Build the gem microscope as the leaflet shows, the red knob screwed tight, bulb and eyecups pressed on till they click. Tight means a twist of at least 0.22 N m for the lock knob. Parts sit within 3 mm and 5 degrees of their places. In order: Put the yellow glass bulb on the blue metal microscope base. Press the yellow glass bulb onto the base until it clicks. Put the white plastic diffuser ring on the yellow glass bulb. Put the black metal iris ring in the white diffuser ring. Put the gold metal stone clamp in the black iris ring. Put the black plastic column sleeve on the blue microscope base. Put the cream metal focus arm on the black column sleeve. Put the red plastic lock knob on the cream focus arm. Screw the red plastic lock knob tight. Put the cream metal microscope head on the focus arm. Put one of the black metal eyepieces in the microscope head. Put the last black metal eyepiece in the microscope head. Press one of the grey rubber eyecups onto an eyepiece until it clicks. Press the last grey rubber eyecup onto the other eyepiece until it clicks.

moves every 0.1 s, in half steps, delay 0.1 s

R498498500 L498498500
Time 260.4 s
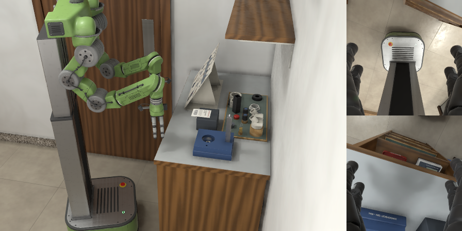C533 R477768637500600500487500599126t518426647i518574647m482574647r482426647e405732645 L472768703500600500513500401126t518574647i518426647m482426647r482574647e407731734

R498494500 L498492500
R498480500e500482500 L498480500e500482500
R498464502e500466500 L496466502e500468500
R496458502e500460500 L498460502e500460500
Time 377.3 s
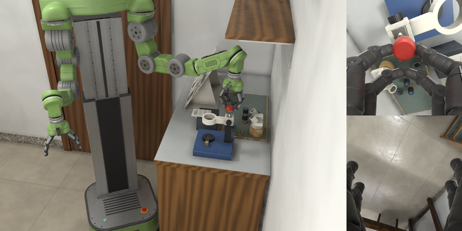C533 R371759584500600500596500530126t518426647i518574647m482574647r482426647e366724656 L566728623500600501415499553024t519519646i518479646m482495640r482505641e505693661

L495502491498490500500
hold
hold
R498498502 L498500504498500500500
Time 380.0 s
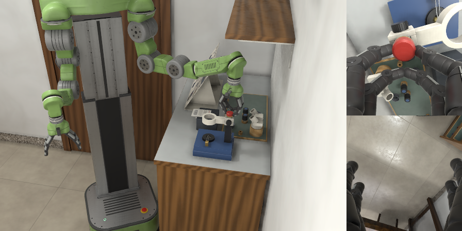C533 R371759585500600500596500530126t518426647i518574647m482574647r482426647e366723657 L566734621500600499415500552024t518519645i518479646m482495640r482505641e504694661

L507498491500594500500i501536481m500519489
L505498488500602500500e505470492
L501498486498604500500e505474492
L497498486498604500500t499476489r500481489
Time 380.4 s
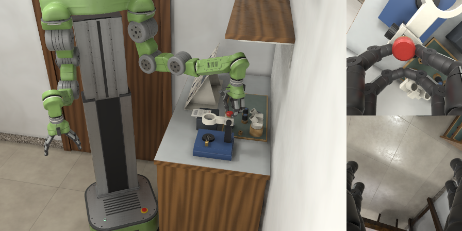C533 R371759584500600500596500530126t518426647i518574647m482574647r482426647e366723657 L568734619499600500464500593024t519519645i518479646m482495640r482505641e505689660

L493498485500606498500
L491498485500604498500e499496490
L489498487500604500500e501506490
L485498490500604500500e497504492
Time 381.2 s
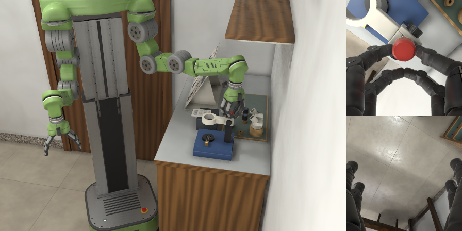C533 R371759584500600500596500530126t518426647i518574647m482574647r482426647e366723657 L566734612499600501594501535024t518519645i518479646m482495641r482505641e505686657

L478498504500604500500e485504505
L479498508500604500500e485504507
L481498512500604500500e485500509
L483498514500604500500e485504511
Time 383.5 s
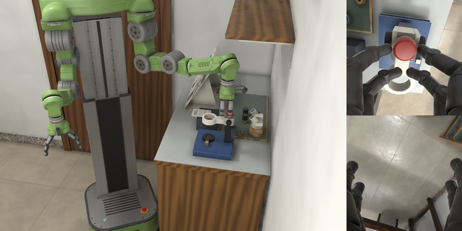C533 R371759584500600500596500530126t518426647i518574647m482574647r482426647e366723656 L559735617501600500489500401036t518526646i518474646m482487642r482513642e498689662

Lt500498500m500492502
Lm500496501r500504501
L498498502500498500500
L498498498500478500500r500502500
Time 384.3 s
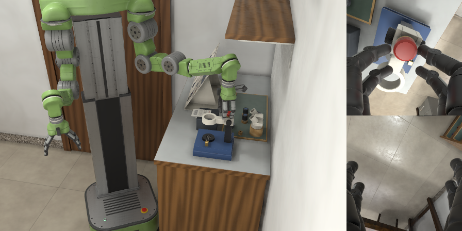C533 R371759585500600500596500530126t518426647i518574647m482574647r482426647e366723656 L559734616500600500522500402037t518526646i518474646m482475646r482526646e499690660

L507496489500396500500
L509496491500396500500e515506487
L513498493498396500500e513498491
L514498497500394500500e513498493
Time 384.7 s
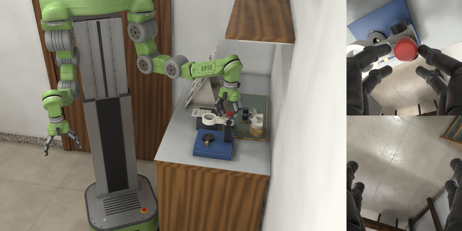C533 R371759584500600500596500530126t518426647i518574647m482574647r482426647e366723656 L561734613500600500585500447037t518526646i518474646m482474646r482527646e502693657

L514496499500394500500e513498493
Re500498498 L512498503500396500500e513504495
L511498507500396500500e510502497
L511496509500394498500e508500501
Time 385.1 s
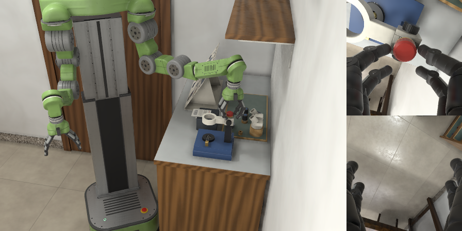C533 R371759584500600500596500530126t518426647i518574647m482574647r482426647e366723657 L565734612499600500597501524037t518526646i518474646m482474646r482527646e505693656

Re500498498 L511498511500394498500e508504503
L509498515500394500500e506502505
L504498517500396500500e503498506
L502498516500396500500e499500508
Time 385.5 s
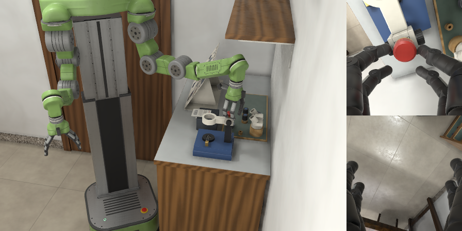C533 R371759584500600500596500530126t518426647i518574647m482574647r482426647e366723657 L567734614500600500550500587037t518526646i518474646m482474646r482527646e507693657

L498498518500396500500e499502508
L494498518500394500500e495502510
L492498517500394500500e491500509
L490498515500396500500e491502509
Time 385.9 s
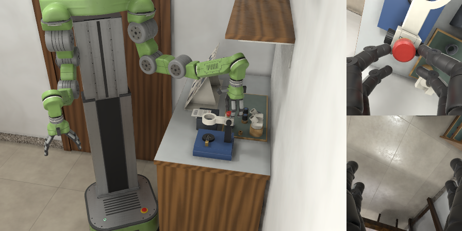C533 R371759585500600500596500530126t518426647i518574647m482574647r482426647e366723657 L568734618500600500473500596037t518526646i518474646m482474646r482527646e506693659

L489498513500400500500e489502509
L487498509500416500500e489502507
L489498507500440500500e491498505
L494498503500468500500e496498502
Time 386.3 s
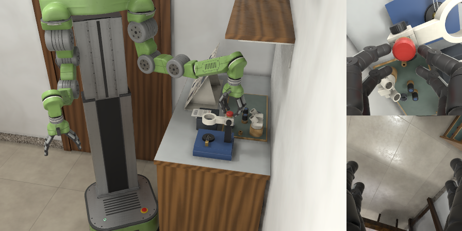C533 R371759585500600500596500530126t518426647i518574647m482574647r482426647e366723657 L566734620500600500415500553037t518526646i518474646m482474646r482527646e504694661

hold
hold
hold
hold
hold
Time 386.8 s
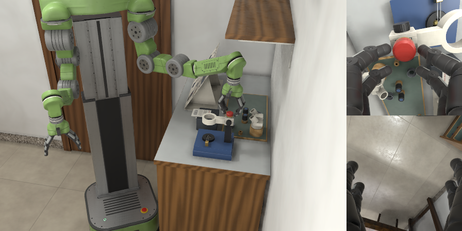C533 R371759585500600500596500530126t518426647i518574647m482574647r482426647e366723657 L566734621500600500409500541037t518526646i518474646m482474646r482527646e503693661

L498500504
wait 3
L496498500t500496500i500504500m500504500r500496500
L496496500m500509500
Lt500496500i500504500m500504500r500496500
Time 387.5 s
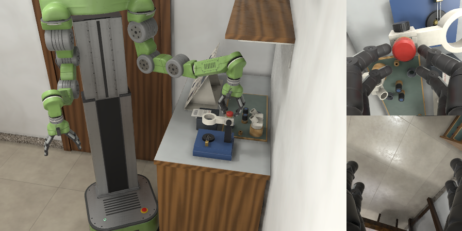C533 R371759585500600500596500530126t518426647i518574647m482574647r482426647e366723657 L565734621500600500409500541035t518526646i518474646m482474646r482526646e503694661

L498498502500504500500t500496500i500504500m500504500r500496500
L500498500500522500500t500496500i500499500m500503500r500496500
L504498498500544500500t500501500r500496500
L507498495500572500500t500496499i500507498m500505499r500495499
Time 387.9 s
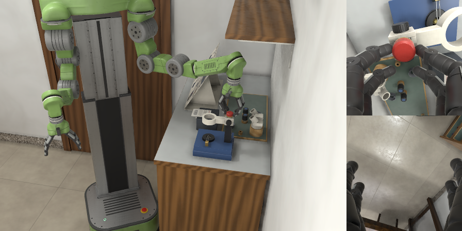C533 R371759585500600500596500530126t518426647i518574647m482574647r482426647e366723657 L566734620500600500412500547029t518522647i518476647m482480646r482521646e504693661

L509498491500592498500t500485494i500523492m500518492r500481492
L507498487500600500500t500475489i500535484m500530484r500469484e505472492
L503498486500602500500t500472487i500537481m500530483r500469483e503470492
L499496486498604500500t500472487m500521489r500479489e503482492
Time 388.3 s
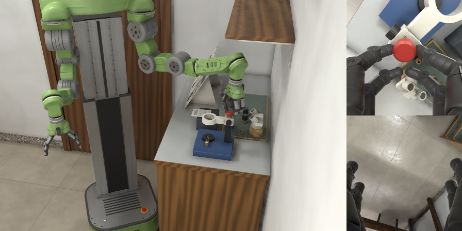C533 R371759585500600500596500530126t518426647i518574647m482574647r482426647e366723657 L568734618500600501458499591025t518520646i518479646m482495641r482506641e505689660

L497496486498602500500t500474488i500534483m500519490r500481490e503494492
L493496485500602500500t500476490i500533485m500517492r500483492e501500492
L491496487500602498500t500477490i500530486m500515492r500485492e499500492
L487496487500602500500t500479491i500529488m500513493r500487493e497500494
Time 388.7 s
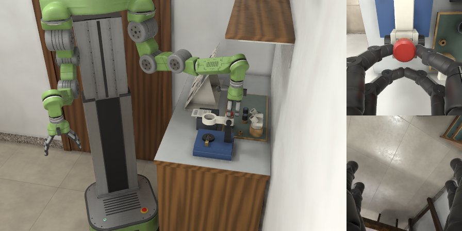C533 R371759585500600500596500530126t518426647i518574647m482574647r482426647e366723657 L568734615500600500535500594025t519520646i518479646m482495641r482506641e505686658

L485496488500602500500t500480492i500527489m500511494r500488494e494500495
L483498492500602500500t500481493i500525490m500510495r500490495e492498497
L482498494500602500500i500524490m500509495e492502499
L480498498500602500500t500482493i500523491m500509496r500491496e490502501
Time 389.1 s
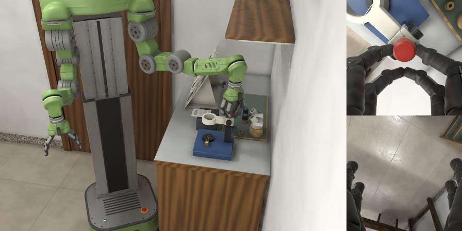C533 R371759585500600500596500530126t518426647i518574647m482574647r482426647e366723657 L566734613500600500591500542025t519520646i518479646m482495641r482506642e504686657

L480498500500602500500m500508496r500492496e488500503
L482498504500602500500t499483494i500521492m500507497r500493497e489504505
L481498508500604500500t499484494m500506497r500494497e489502507
L483498510500604500500i500520492e489504507
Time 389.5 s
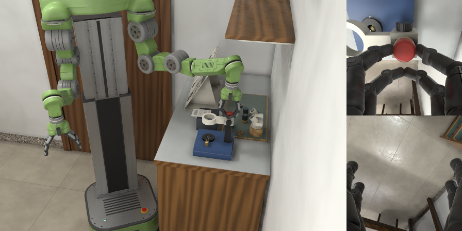C533 R371759585500600500596500530126t518426647i518574647m482574647r482426647e366723657 L562734612501600500594500466025t519520646i518479646m482495642r482506642e501687658

L485498513500602500500t500485494i500519493m500505497r500495497e491500507
L487498513500602500500t500485495m500505498r500495498e491502507
L489498515502600500500e493506507
L493498513502582500500t500484494i500520492m500506497r500494497e497504506
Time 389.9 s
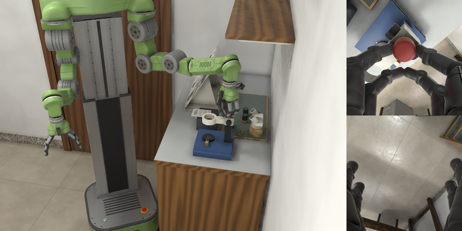C533 R371759585500600500596500530126t518426647i518574647m482574647r482426647e366723657 L560734615500600500543499410026t519520646i518479646m482494642r482506642e499687660

L495498510500558500500e500506502
L495498506500530500500t500485494i501519493m500505497r500495497e500506502
L496498504t500490496i501513496m500499500r500501500
Lt500488496i501515495m500501500r500499500
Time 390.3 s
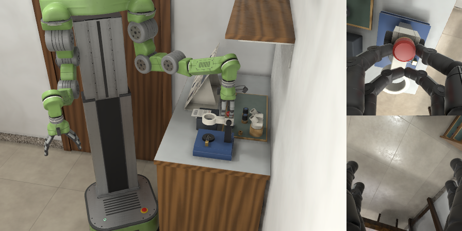C533 R371759585500600500596500530126t518426647i518574647m482574647r482426647e366723657 L559734616500600500498500400025t519520647i518479646m482494642r482506642e498689661

L496498502500500500500t499486495i501518494m500504499r500496499
Lt499483493i501522491m500508496r500491496
Lt500487495i501517494m500506497r500494497
Lt500496499i500506499m500502499r500499499
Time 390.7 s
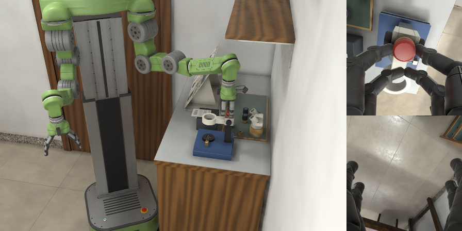C533 R371759584500600500596500530126t518426647i518574647m482574647r482426647e366723657 L559734617500600500497500400026t518520646i518479646m482494642r482507642e498689661

Lt500501500i500499500m500499500r500502500
Lt500502500i500499500m500498500r500502500
L496498502t500502500i500498500m500497501r500502501
Lt500502500i500498500m500496501r500503501
Lt500505500i500494500m500491502r500509502
Lt500504500i500495500m500486503r500513503
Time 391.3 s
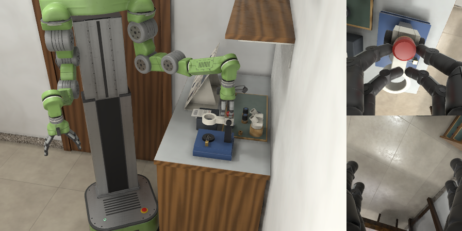C533 R371759585500600500596500530126t518426647i518574647m482574647r482426647e366723657 L559734617500600500498500400032t519524647i518476647m482491643r482510643e498689661

Lt500502500i500498500m500486503r500513503
Li500501500m500489503r500510502
Lr500506501
hold
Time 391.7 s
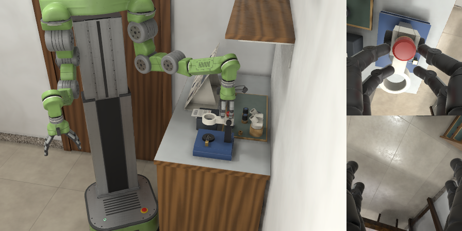C533 R371759585500600500596500530126t518426647i518574647m482574647r482426647e366723657 L559734616500600500498500400038t519527647i518473647m482476646r482524646e498689661

L498498502500496500500m500498500
L498498498500478500500
L499498494500456500500r500501500
L499498492500430500500
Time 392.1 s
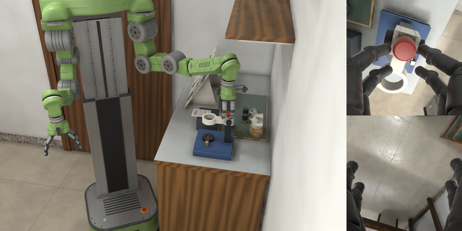C533 R371759585500600500596500530126t518426647i518574647m482574647r482426647e366723657 L559734616500600500510500400037t519527647i518473647m482474646r482525646e498689661

L503498488500408500500
L507498489498400500500
L509498491500398500500
L511498493500396500500e515506489
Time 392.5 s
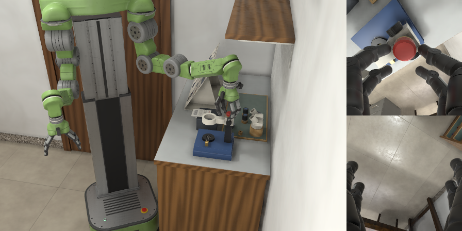C533 R371759584500600500596500530126t518426647i518574647m482574647r482426647e366723657 L561734613500600500577500437037t519527647i518473647m482474646r482526646e502693658

L511498495500398500500e513500491
L512498499500398500500e513500493
L512498501500396500500e513500495
L514498503498398498500
